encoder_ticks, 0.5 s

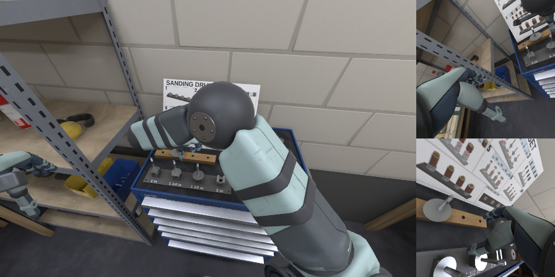R joints 135 -16 30 84 65 -38 52, 527 -127 96, -5 -1 -100, 36 -93 -1, 67, tips 12 -1 105, 20 79 106, 5 79 106, -8 34 55. L joints 169 45 60 126 73 -23 -13, 398 199 272, 1 -1 -100, -100 0 -1, 81, tips 13 10 103, 18 -89 104, 3 -89 105, -11 -90 102. Torso joints 770. Base. Camera 130 -31 548, 67 -29 -68, -39 -92 0
3586,1869,2385,3001,2790,1611,2644,67,12,-1,105,20,79,106,5,79,106,-8,34,55,3967,2556,2729,3483,2881,1788,1905,81,13,10,103,18,-89,104,3,-89,105,-11,-90,102,770,0,0,2048

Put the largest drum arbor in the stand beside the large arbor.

3429,1817,2341,2725,2797,1654,2452,68,12,-1,105,20,78,105,5,79,106,-8,34,55,3968,2556,2730,3485,2881,1787,1907,81,13,10,103,18,-89,104,3,-89,105,-11,-90,102,770,0,0,2048
